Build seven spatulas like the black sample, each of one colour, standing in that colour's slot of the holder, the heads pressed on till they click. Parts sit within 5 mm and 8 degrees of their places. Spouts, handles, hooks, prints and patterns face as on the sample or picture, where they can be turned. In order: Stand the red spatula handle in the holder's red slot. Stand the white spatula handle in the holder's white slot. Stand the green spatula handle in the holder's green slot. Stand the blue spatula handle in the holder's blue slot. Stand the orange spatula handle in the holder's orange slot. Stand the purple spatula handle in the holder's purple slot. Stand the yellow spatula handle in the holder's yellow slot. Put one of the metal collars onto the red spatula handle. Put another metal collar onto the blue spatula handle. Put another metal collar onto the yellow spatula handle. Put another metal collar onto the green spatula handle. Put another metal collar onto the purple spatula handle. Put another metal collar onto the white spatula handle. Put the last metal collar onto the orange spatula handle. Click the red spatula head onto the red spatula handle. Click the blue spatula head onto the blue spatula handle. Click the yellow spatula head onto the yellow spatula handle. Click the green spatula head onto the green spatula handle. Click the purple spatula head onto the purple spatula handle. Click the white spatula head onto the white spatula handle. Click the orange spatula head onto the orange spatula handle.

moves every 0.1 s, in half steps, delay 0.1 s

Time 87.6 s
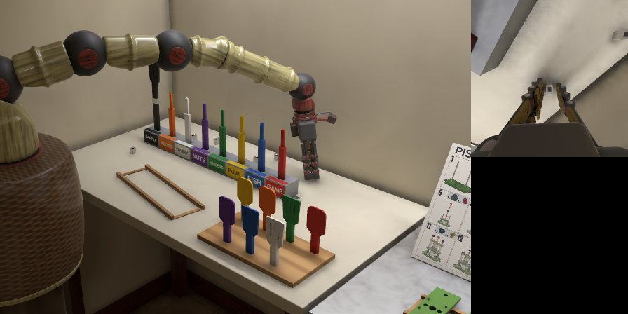C524 R559713697515599500499500600028e456609660

R494496498
hold
hold
hold
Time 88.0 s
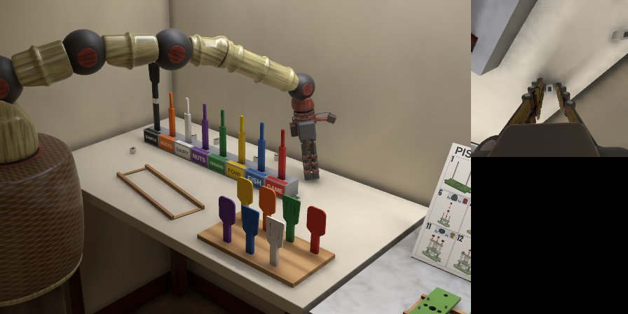C524 R559713697515599501499499600027e456608660

hold
hold
hold
hold
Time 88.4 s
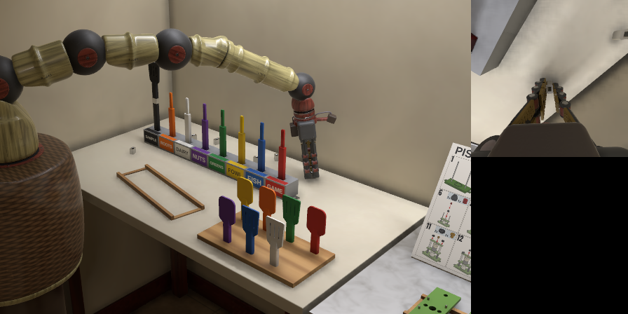C524 R559713697516599501499499600014e456608660

hold
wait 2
R494494498
hold
hold
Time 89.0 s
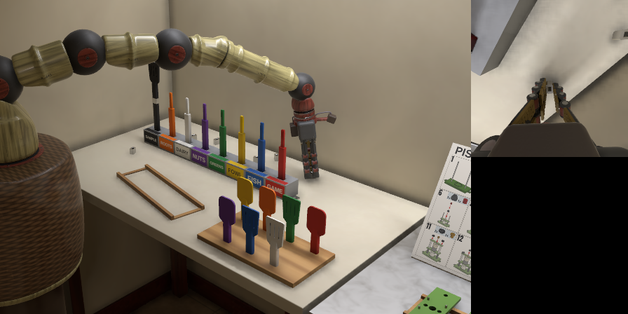C524 R559713697515599501499499600014e456608660

R494492498
R496478499
R496460499
R495426496
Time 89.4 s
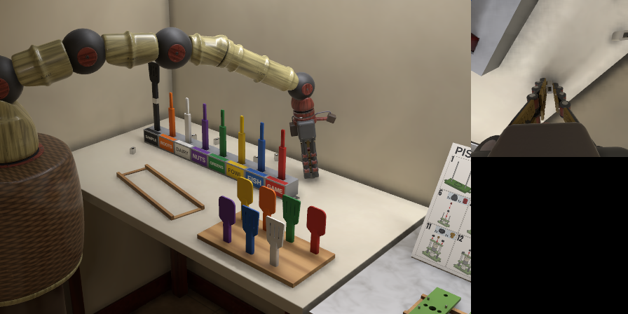C524 R559711697516599501499499600014e456605660

R489398493499504502500
R485372488499510502500
R472366480499516502500
R460368471499526502500
